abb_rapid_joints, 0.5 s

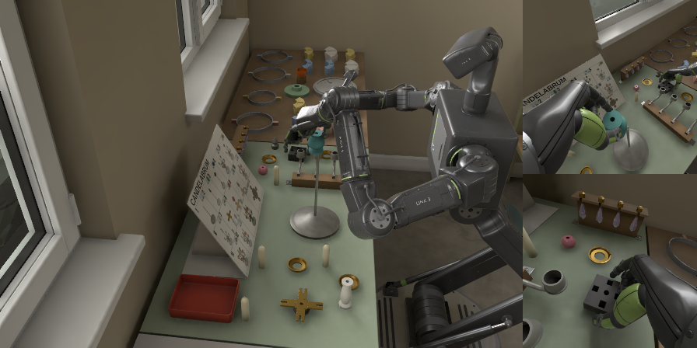R joints 28 60 -29 94 69 -49 32, 534 -333 29, 5 43 -90, 99 -12 0, 49, tips 15 3 125, 15 90 125, 6 43 74, -10 40 66, -21 39 59. L joints 82 36 -38 106 84 -94 53, 454 83 355, -15 -41 -90, -94 35 0, 18, tips 15 -24 124, 15 -69 125, 6 -45 63, -10 -43 56, -22 -41 51. Torso joints 332. Base. Camera 418 1376 1106, 12 -81 -57, -99 -14 -2
T_ROB_R: MoveAbsJ [27.6,60.2,-29.3,93.9,69.0,-49.4,31.6], vmax, fine, tool0;
T_ROB_R: g_MoveTo 48.9;
T_ROB_R: Set_thumb [14.8,2.9,124.7];
T_ROB_R: Set_index [15.0,90.2,125.3];
T_ROB_R: Set_middle [6.0,43.4,74.1];
T_ROB_R: Set_ring [-9.9,40.1,65.7];
T_ROB_R: Set_little [-21.3,39.0,59.4];
T_ROB_L: MoveAbsJ [82.2,35.5,-38.4,106.1,83.7,-94.4,52.8], vmax, fine, tool0;
T_ROB_L: g_MoveTo 17.6;
T_ROB_L: Set_thumb [14.6,-23.9,124.0];
T_ROB_L: Set_index [14.6,-68.5,125.0];
T_ROB_L: Set_middle [6.4,-44.6,62.7];
T_ROB_L: Set_ring [-10.1,-42.9,56.0];
T_ROB_L: Set_little [-21.8,-41.5,51.4];
Set_torso [331.7];
Set_base [0.0,0.0,0.0];

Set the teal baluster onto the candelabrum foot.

T_ROB_R: g_MoveTo 48.8;
T_ROB_R: Set_thumb [14.5,3.2,124.4];
T_ROB_R: Set_index [14.8,90.3,124.9];
T_ROB_R: Set_middle [6.0,43.5,74.5];
T_ROB_R: Set_ring [-10.0,40.4,65.7];
T_ROB_R: Set_little [-21.0,39.4,59.4];
T_ROB_L: MoveAbsJ [81.8,33.3,-40.1,108.9,81.5,-93.6,56.7], vmax, fine, tool0;
T_ROB_L: g_MoveTo 2.1;
T_ROB_L: Set_thumb [17.1,-45.1,117.7];
T_ROB_L: Set_index [18.1,-46.7,118.1];
T_ROB_L: Set_middle [6.4,-44.6,62.6];
T_ROB_L: Set_ring [-10.4,-42.4,56.1];
T_ROB_L: Set_little [-21.2,-41.0,51.8];
